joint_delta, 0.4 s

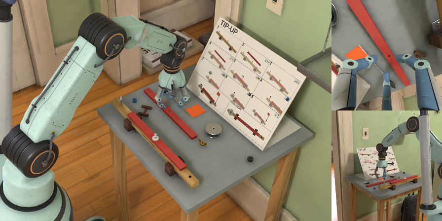R joints -27 30 88 -6 52 -104, 471 245 54, -1 0 -100, -70 71 0, 48, tips 0 -32 147, 28 16 147, -27 16 146. Torso joints 145. Base. Camera 1 -1025 1274, 24 69 -68, 94 -33 0

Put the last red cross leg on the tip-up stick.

R504519510499470491501t500500500i500500500m500499500
